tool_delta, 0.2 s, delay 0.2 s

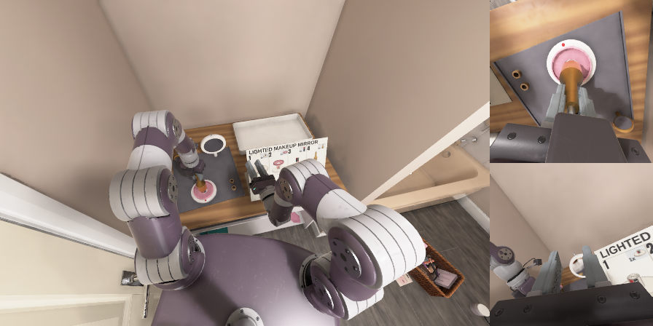R 34 603 424, -39 -9 92, 83 39 39, 36. L -229 760 460, 0 100 0, -97 0 23, 21. Base. Camera 933, 0 81 58, 100 0 0

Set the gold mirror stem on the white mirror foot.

R500500500 L500499510500500500490 B500500500
